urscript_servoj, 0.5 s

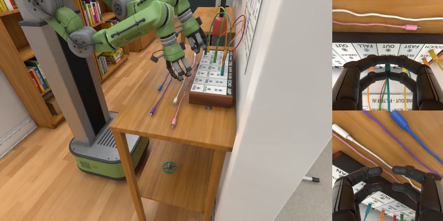R joints -12 -2 24 91 139 117 22, 536 -107 799, 30 3 -95, -63 76 -18, 16, tips 18 -16 130, 18 16 131, -18 16 130, -18 -16 130. L joints -21 -12 60 61 17 -95 -41, 599 55 860, 51 1 -86, -1 100 1, 0, tips 19 4 131, 18 -5 131, -18 -8 131, -18 10 131. Torso joints 677. Base. Camera 687 -801 1183, -25 75 -61, 96 28 -4
servoj([-0.2165, -0.0357, 0.4244, 1.5847, 2.4185, 2.0451, 0.3775]) # right
rq_move(223) # right
set_thumb([0.018, -0.016, 0.130]) # right
set_index([0.018, 0.016, 0.131]) # right
set_middle([-0.018, 0.016, 0.130]) # right
set_ring([-0.018, -0.016, 0.130]) # right
servoj([-0.3615, -0.2166, 1.0542, 1.0592, 0.3027, -1.6657, -0.7199]) # left
rq_move(255) # left
set_thumb([0.019, 0.004, 0.131]) # left
set_index([0.018, -0.005, 0.131]) # left
set_middle([-0.018, -0.008, 0.131]) # left
set_ring([-0.018, 0.010, 0.131]) # left
set_torso([0.677])
set_base([0.000, 0.000, 0.0000])

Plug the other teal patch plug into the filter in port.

servoj([-0.2195, -0.0336, 0.4251, 1.5816, 2.4137, 2.0484, 0.3778]) # right
set_thumb([0.018, -0.016, 0.131]) # right
set_index([0.018, 0.015, 0.131]) # right
set_middle([-0.018, 0.015, 0.131]) # right
servoj([-0.3596, -0.2110, 1.0437, 1.0544, 0.2963, -1.6480, -0.7274]) # left
set_thumb([0.019, -0.015, 0.115]) # left
set_index([0.018, 0.023, 0.106]) # left
set_middle([-0.018, 0.019, 0.108]) # left
set_ring([-0.018, -0.018, 0.108]) # left
set_base([0.000, 0.000, -0.0001])
